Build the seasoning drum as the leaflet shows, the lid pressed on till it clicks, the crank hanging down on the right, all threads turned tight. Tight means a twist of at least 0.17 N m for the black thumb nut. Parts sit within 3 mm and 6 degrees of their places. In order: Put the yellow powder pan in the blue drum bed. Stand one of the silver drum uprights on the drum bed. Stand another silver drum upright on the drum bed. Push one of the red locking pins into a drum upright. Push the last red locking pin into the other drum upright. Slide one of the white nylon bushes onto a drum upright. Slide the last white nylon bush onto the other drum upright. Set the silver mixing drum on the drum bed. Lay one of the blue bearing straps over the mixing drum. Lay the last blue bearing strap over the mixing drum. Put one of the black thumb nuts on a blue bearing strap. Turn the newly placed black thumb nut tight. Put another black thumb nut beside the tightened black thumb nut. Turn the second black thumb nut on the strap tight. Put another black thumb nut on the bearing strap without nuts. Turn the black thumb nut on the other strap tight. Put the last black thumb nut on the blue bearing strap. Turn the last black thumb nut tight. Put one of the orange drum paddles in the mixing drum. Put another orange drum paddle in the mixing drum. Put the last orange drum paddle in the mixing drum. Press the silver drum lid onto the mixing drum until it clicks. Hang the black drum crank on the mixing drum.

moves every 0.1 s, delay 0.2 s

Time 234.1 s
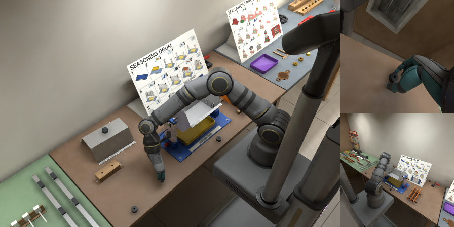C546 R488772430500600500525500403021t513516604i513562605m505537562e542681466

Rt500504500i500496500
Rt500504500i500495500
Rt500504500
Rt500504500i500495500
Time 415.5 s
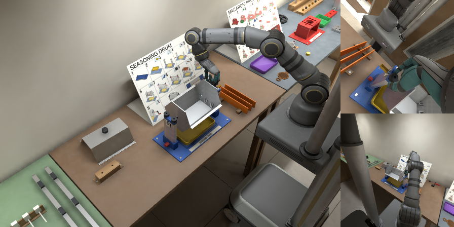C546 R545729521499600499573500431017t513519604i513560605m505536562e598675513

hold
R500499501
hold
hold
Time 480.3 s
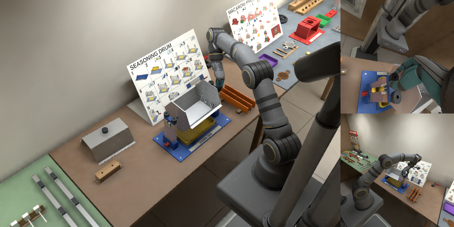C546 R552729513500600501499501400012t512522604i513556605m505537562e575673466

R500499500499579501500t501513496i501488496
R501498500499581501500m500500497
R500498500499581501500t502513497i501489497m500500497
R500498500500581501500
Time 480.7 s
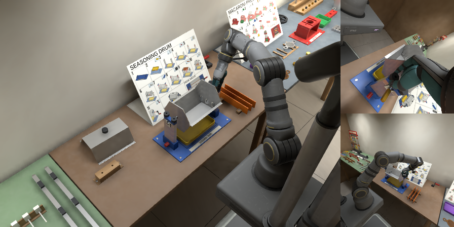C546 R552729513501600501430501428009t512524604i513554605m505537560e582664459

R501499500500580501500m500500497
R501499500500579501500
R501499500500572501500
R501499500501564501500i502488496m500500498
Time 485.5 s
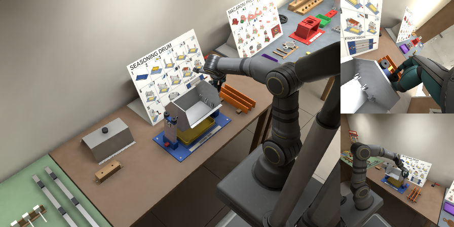C546 R552729513499600499548501588018t512518605i513560605m506537561e585651431

R501499501501449501500
R501498503501453501500
R501498503501456501500
R501498503501456501500
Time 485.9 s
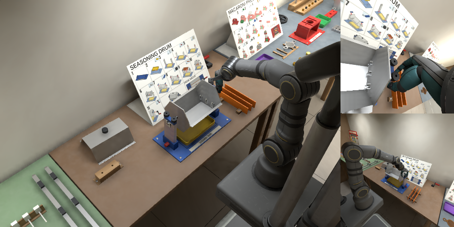C546 R551729512500600498484502599018t512518605i513561605m506537562e591650424

R500499502501452501500
R499499502501446501500
R498498502502439502500
R498498503501431502500
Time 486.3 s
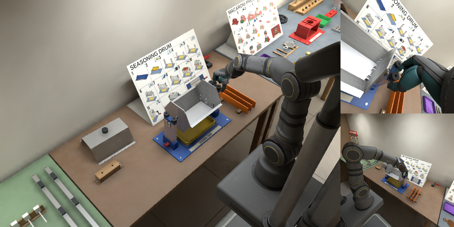C546 R552729512501600498441502581018t512518605i513560605m506537562e592650426

R499498502501424503500
R499499502500420502500
R500500501500418502500
R501501500500417501500
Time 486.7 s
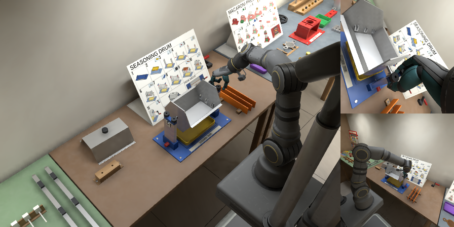C546 R552729513501600499403501526018t512518605i513560605m506537562e587653437

R501501500499417501500
R501501500499417500500
R501500500499418500500
R501500499499418500500
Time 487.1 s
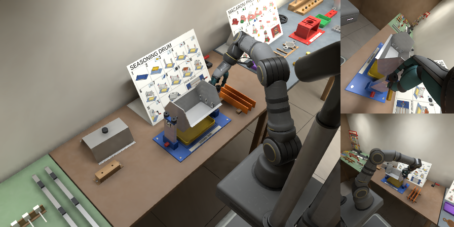C546 R552728513500600501418501442018t512518605i513560605m506537562e581662455

R500500500499423499500e484526518
R500500500500434499500e491516512
R500499501500450499500e500508507
R500499501501469500500
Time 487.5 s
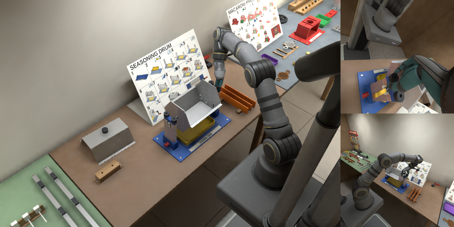C546 R552729513499600500491500400018t512518605i513560605m506537562e575673465

hold
hold
hold
hold
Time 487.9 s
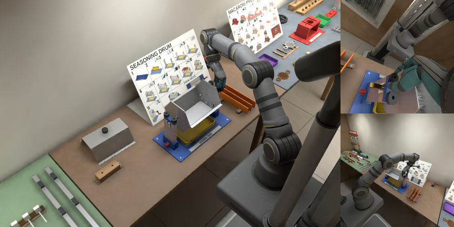C546 R552729513499600500534500406018t512518605i513560605m506537562e575674467

hold
R500500500500502499500t500503500i499499500
R500501500499505499500t500506500i499496500
R500500500499514499500i500496500
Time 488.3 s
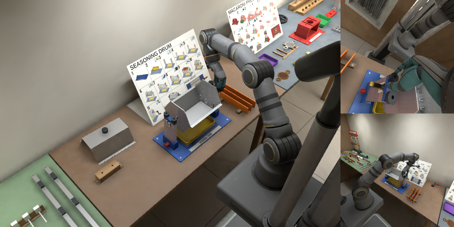C546 R552729513499600500535501407018t512518605i513560605m506537562e575674467

R500500500499525499500t500505500i500495500
R500500500500542499500t501500500i500495500
R501500500500558500500t501502499i500499500
R501500500500569500500t502508498i501495499
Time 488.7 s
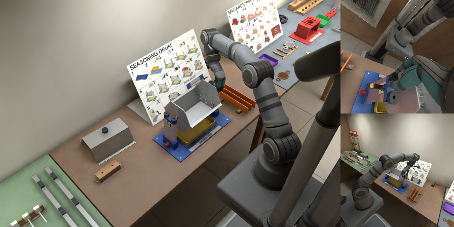C546 R552729513500600500525500403012t512522605i513557605m506537562e575675468

R501499501500576500500t502514496i502491497m500500497
R500498500500578500500t502515496i502488496
R500498500500579500500
R500498500500579501500m500500497
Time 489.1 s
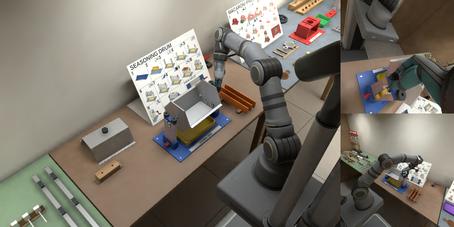C546 R552729513501600500462500408009t512524604i513554605m506537561e582670465

R501498500501579501500
R501498500501579500500t503514496m500500497
R501499500501579500500
R501499500500578500500m500500498
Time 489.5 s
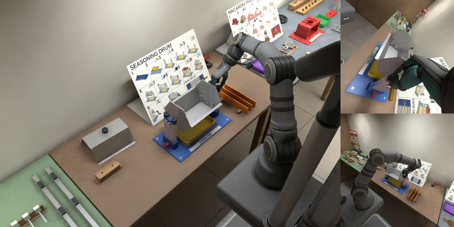C546 R551729513501600500406501466009t512524604i513554605m506537557e588658452

R501499500501577500500
R501499500501568500500m500500498
R500498500502559500500
R500498500502550501500
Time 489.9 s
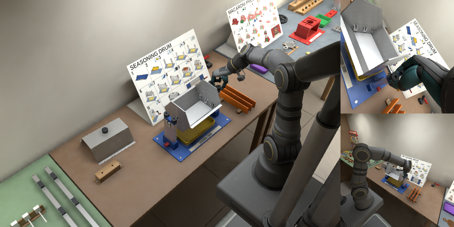C546 R552729513502600498411502546008t512525604i513555605m506537555e590651434

R499499501502546500500m500501499
R499499501502544500500
R499499501501544500500
R499499501501546500500
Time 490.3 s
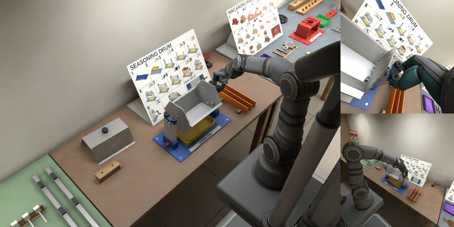C546 R552729513501600498453502588008t512526604i513555605m506537553e591650425

R499499501501555499500
R500498502502563498500
R500498502503562498500
R500498503503553498500
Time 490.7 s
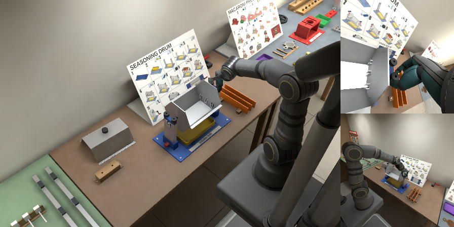C546 R552729512499600497499503600008t512526604i513555605m506538553e590650425

R500498502502536498500
Rt502510498i501488497
Rt502505499i501493498
Rt502505499i501494499
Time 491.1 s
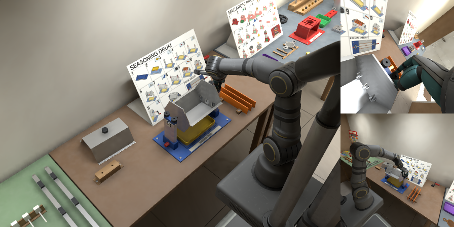C546 R552729513500600499555501584008t513526604i513555605m506538553e585652433

Ri501495499m500500501
hold
Rt501507498i501493498m500499502
R500499501501507500500t501511497i501489497
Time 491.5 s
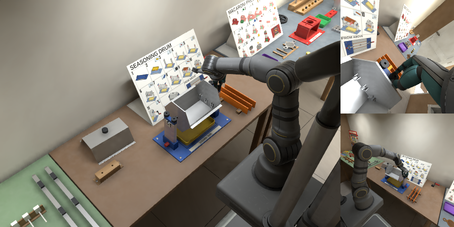C546 R552729513501600499561500579010t513524605i513555605m506538553e584652435

R500499501501516501500t502515495i502485495m499500500
R499498501501525501500m500501499
R499498501501532501500t502516495i502485495m500501498
R500498501500535500500
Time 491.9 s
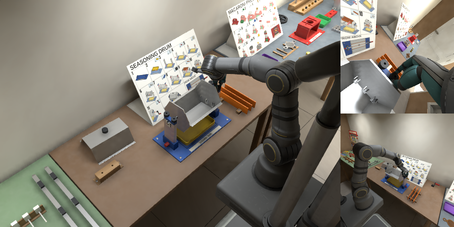C546 R552729513500600500565500576008t513525604i513555605m506537555e584652436

R500499501500537500500
R500499501500537500500
R500499501500538500500
R501499501500538500500
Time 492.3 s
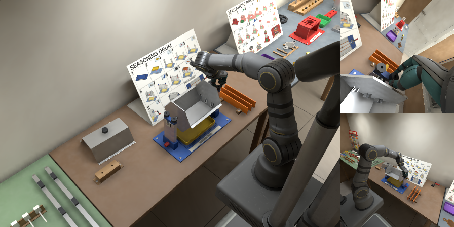C546 R551729513499600500587500549009t512525604i513554605m506538553e579655442

R501499501499538500500
R501499501499537500500
R501499500499537500500
R501499500500537499500t503518494i502482494
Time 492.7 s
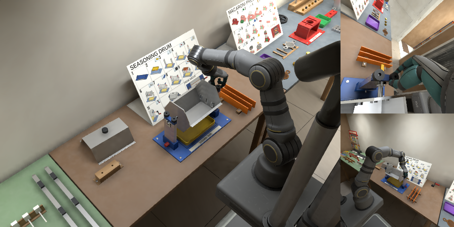C546 R551729513499600501599501511009t512525604i513554605m506538553e575660450

R501499500500537500500t503516495i502484495
R501499500500537500500t503515495i502485495
R501499500500537500500
R501498500500537500500t504518494i503482494
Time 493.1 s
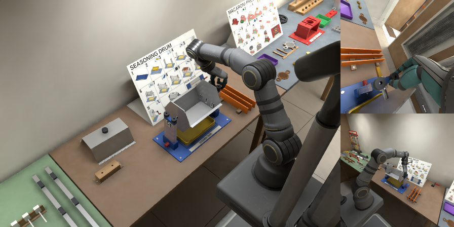C546 R552729513500600501596500472009t512525604i513554605m506538553e571666456

R501498500499537500500t503515495i502485495
R501498500499529500500t504518494i503482494
Rt504517495i503484495
R501498500500508500500t504520493i503481493
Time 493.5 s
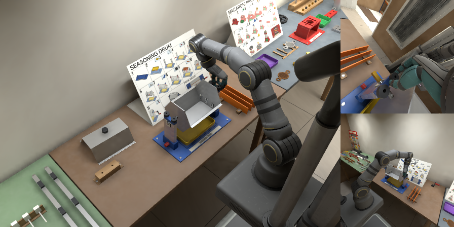C546 R552729513500600501578500437009t512525604i513554605m506538553e570671461

Rt505524491i504478490
Rt505527489i504475488
Rt506530487i505473487
Rt507533484i506471485
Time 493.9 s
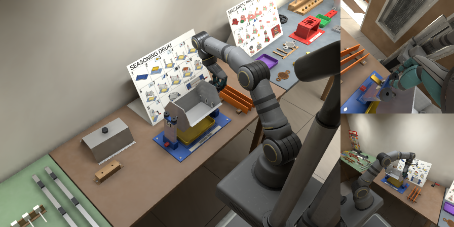C546 R552729513500600500567500426008t511525604i513554605m506538553e570672463

Rt506528488i503475488
Rt505520493i502482493m500500499
R501497500t505519494i502484494
Rt506522491i503480492
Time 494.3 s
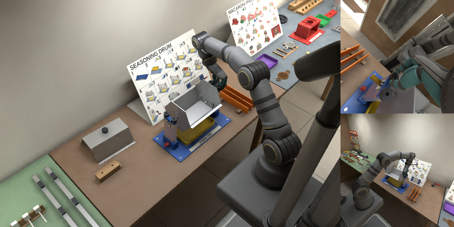C546 R552729513500600500567500426008t511525604i513553605m506538553e570672463

Rt506526489i504477490
Rt506529487i505474488m500500501
Rt506531486i505472486
Rt505526489i502476489
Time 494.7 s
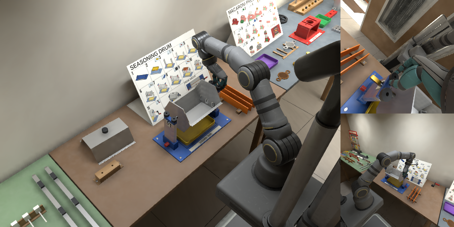C546 R552729513500600500567500426008t512525604i513554605m506538552e570672463

Rt505518494i502483494m500500499
Rt504516495i501486495m500500499
R501497499t501506499i500495499m499500500
R501496499t499500500i500500499m500500501
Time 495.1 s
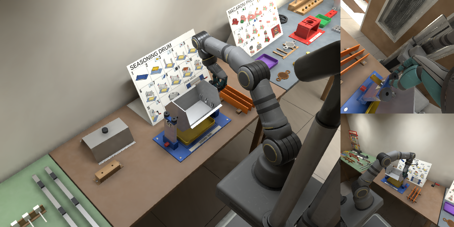C546 R552729513500600500567500426008t512525605i514554605m506538552e570672463

Rt500499500i501501500
R500497500i500501500
Rt500499499i500502500
Rt501494499i500505500m500500501
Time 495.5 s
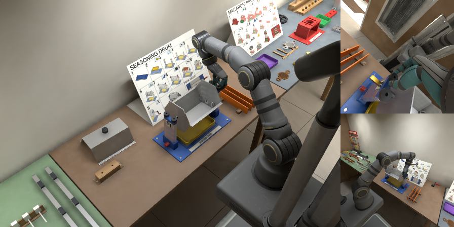C546 R552728513500600501567500426011t511523605i513555605m505538553e570672463

Ri500505500m500499504
Rt501496500m500498506
Ri499501500m500499506
Rt500501500m500500505
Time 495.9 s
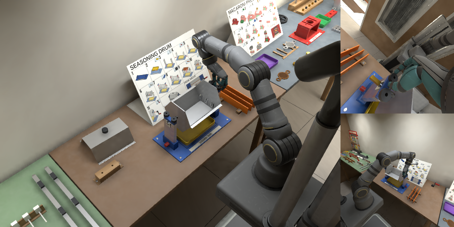C546 R552728513500600500567500426018t512518604i513560605m506538554e570672463

R500501500
Rm500500502
hold
hold
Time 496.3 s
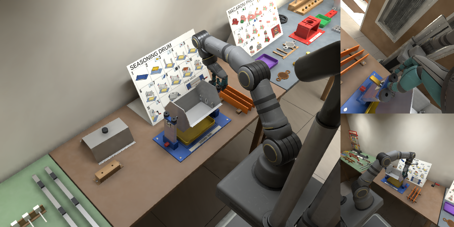C546 R552728513500600500567500426018t512518604i513561605m506536561e570672463

hold
R499501500500498500500t500499500
R499502500499494500500t501504500i501496500
R499503500499486500500t500499500i501500500
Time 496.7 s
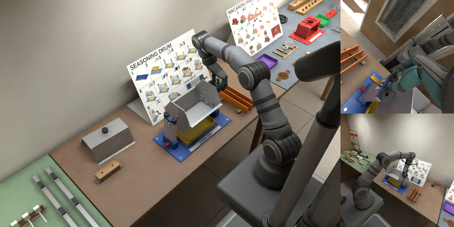C546 R552728513500600500567500426018t512518604i513561605m506536562e570672463

R499502500500475500500t500499500i500501500
R500501500500457500500t500499500i499501500
R500500500500441500500
R500499500500429500500t500499500
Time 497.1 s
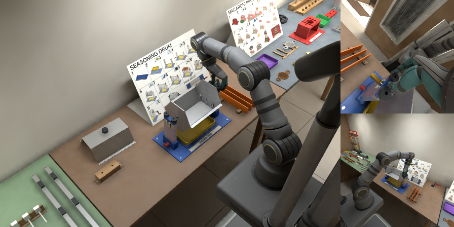C546 R552729513500600500575500434016t513519604i513560605m506536562e570671462

R500498500500423500500
R500498500500421500500
R500499500500420500500
R500499500501420500500
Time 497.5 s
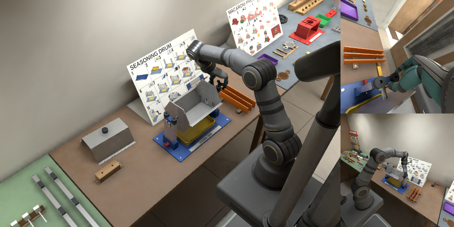C546 R552729513499600500600501494017t513518604i512560605m506536562e572663452

R500499499501420500500
R500499499501420500500
R500500499501422500500
R500500499501431500500
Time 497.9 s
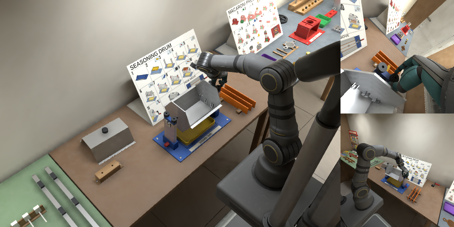C546 R552729513499600499571501571018t513518604i512560605m506536562e582653437

R500499500501441500500
R500498501501450501500
R501498502501454501500
R501498503501456501500
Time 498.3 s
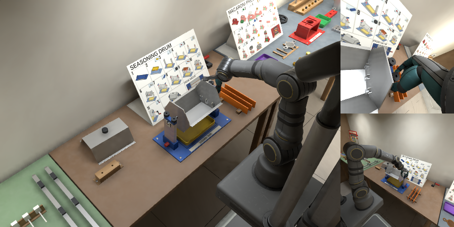C546 R551730512501600498501502600018t513518604i512560605m506536562e590650425

R501499503501457501500
R500499503501457501500
R499498503501457501500
R499498502501457501500
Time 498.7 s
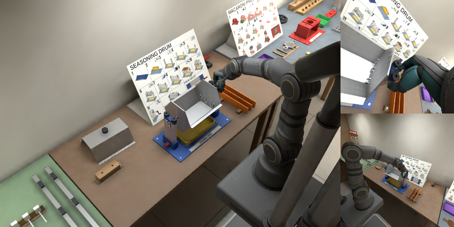C546 R552729512501600499455502589018t513518604i512561605m506536562e591650425

R499498502501466501500
R499499501501478501500i501501500
hold
hold
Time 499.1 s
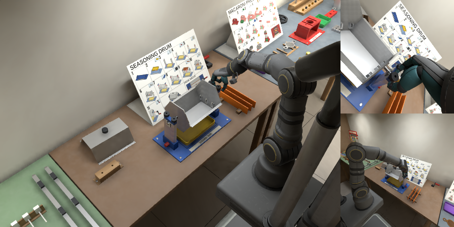C546 R552729513501600499422501562017t513518604i512560605m506536562e590650430

hold
R500500501
hold
Rt500502500i499497500
